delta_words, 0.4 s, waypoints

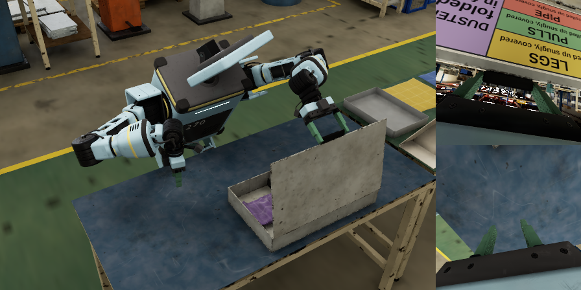R -158 1096 1241, 0 100 0, 30 0 -95, 51. L 369 880 1209, 43 53 -73, 86 0 50, 100. Base. Camera 1272, -1 61 80, 100 1 0

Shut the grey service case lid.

R left 1 near 1 L left 1 down 1 tipaway 1 ccw 1 close 10 B500500500
